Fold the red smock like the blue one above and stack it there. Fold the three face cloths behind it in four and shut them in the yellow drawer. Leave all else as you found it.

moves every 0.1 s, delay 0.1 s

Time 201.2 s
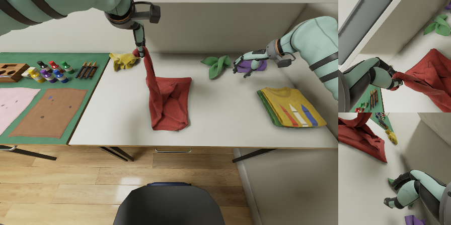C558 R578582352500600500428500570033t513516604i517562606m503562605e616556270 L476551339500600500506500400000t514469605i518456606m504464604e409516288 E500541

L495499495500482500500
L495498496500482500500
L496498496500483500500
L496499496500483500500
L495499496500482500500
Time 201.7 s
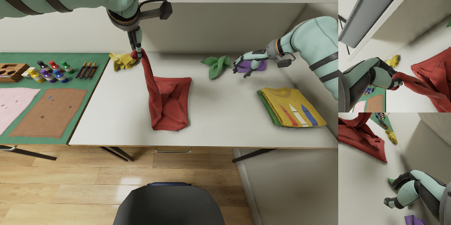C558 R578582353500600500428500570033t513516604i517562606m503562605e616556270 L475551338500600500535500406000t514469605i518456606m504463604e413510287 E500541

L495498497500482500500
L496499497500483500500
L495499497500483500500
L495499497500483500500
L496499497500482500500
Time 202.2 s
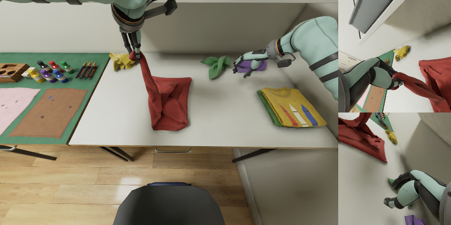C558 R578582353500600500428500570033t513516604i517562606m503562605e616556270 L472551337500600500565500424000t514469605i518456606m504463605e419503285 E500541

L496499497500482501500
L495499497500483500500
L495499497500483500500e516489496
L495499497500482500500e521487495
L496499497500483500500e522488495
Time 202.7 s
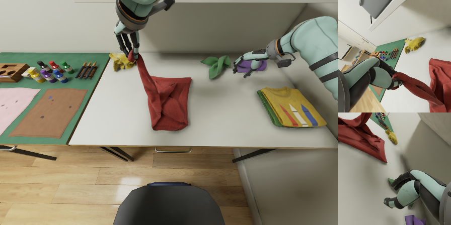C558 R578582353500600500428500570033t513516604i517562606m503562605e616556270 L470552336500600500588500453000t514469605i519456606m504463605e430495282 E500541

L496499497500483500500e522491496
L496499498500483500500e523491495
L496499498500486500500m502513491e522492495
L496498498500490500500e517494496
hold
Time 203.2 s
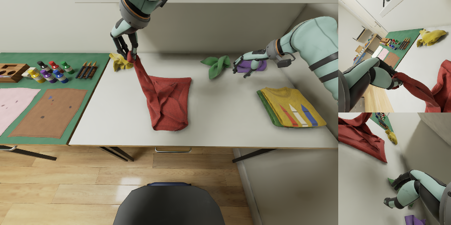C558 R578582353500600500428500570033t513516604i517562606m503562605e615556270 L468552335501600500598499479000t514468605i519456606m503463605e439489279 E500541

hold
hold
hold
hold
hold
L493501500
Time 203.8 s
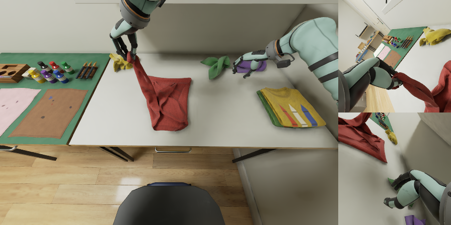C558 R578582353500600500428500570033t513516604i517562606m503562605e615556270 L468552335500600499599499483000t513468605i519456606m503463605e441489279 E500541

L486505502
L482508504
L480508504500501500500
L478508505501502500500
L477510505
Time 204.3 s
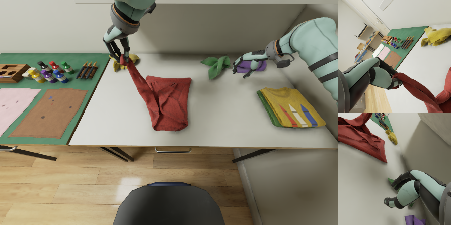C558 R578582353500600500428500570033t513516604i517562606m503562605e615556270 L459557338500600500598500481000t513468605i519456606m503463605e433491280 E500541

L477510505500501500500
L477510505
L477510505500501500500
L478510505501502501500
L479512505
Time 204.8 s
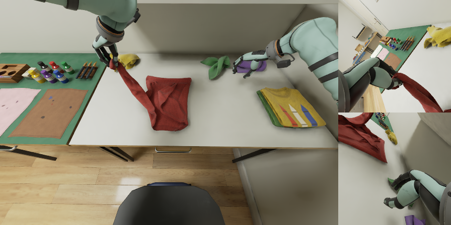C558 R578582353500600500428500570033t513516604i517562606m503562605e616556270 L448563341500600500598500479000t513468605i519456606m503463605e426494281 E500541

L479513505500501500500
L480515505
L481516504
L482517504501501500500
L483518504
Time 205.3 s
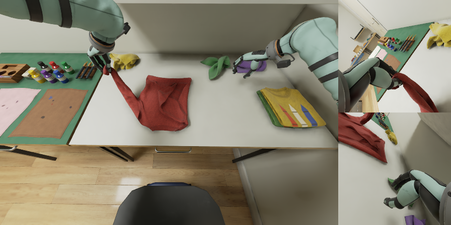C558 R578582353500600500428500570033t513516604i517562606m503562605e616556270 L437572344500600500597500478000t513468605i519456606m503463605e418499283 E500541

L483518504500501500500
L483518504
L483517504500501500500
L482517504
L482517504501501500500
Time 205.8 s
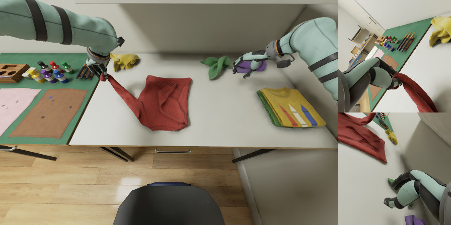C558 R578582353500600500428500570033t513516604i517562606m503562605e616556270 L428583347500600500597500476000t513468605i519456606m503463605e413506285 E500541

L483517504
L484517504
L485515504500501500500
L486513503
L489510502
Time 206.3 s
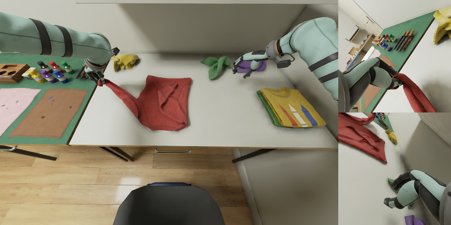C558 R578582353500600500428500570033t513516604i517562606m503562605e616556270 L419592350500600500597500474000t514468605i519456606m503463605e409513286 E500541

L494505500
hold
L500498499501500500500
hold
hold
